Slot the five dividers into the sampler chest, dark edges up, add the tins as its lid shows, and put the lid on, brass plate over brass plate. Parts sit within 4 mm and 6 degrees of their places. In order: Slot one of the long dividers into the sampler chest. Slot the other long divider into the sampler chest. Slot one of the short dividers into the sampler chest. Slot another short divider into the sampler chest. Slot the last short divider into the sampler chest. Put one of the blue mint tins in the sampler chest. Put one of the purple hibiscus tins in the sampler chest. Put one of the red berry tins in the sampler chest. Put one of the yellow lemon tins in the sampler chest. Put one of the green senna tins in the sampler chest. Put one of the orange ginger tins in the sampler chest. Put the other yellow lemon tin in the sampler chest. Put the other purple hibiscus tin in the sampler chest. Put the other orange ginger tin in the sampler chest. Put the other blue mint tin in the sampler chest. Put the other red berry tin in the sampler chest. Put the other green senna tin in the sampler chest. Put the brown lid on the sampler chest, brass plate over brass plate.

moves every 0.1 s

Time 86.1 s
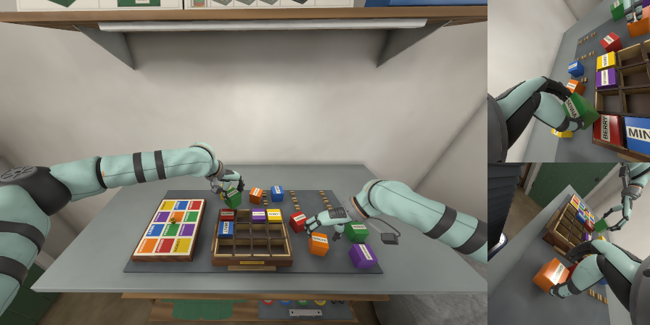C534 R558613320500600501403500525058t513504605i520574605m505575605e625570258 L492601350498600500431499428041t513488604i520434606m505434605e410547301

L517497483500455499500
L516498484501458499500
L512500487501465499500e533485508
L508501490500475500500
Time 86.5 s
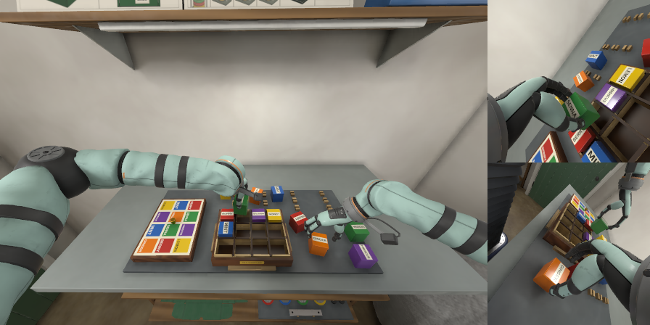C534 R558614320500600500403500525058t513504605i520574605m505575605e625570258 L498601344500600500486500401041t513488604i520434606m505434605e423540305

L504501494500486500500
L501500497500494500500
hold
L499499499
